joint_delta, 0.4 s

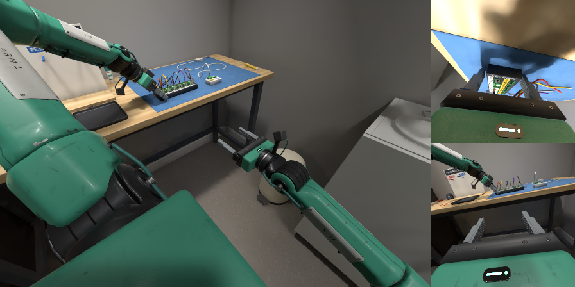R joints 58 -4 -76 96 -121 15 0, 422 363 859, -1 100 2, 100 1 -1, 84. L joints 20 131 -60 94 -12 35 -60, 379 777 870, 59 1 -80, -3 100 -1, 80. Torso joints 412. Camera 107 68 1211, 48 57 -66, 77 -64 0

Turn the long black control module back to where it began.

L506503497500501505499505
